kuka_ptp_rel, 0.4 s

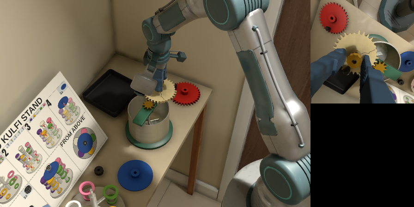R joints 14 36 104 0 40 -41, 561 -129 177, 0 0 -100, -46 89 0, 36. Torso joints 256. Camera -70 607 1234, 43 -49 -76, -75 -66 0

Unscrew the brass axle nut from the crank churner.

PTP_REL {A1 -0.08, A2 -0.09, A3 0.29, A4 -0.42, A5 -0.54, A6 0.87}
GRIP(0.0)
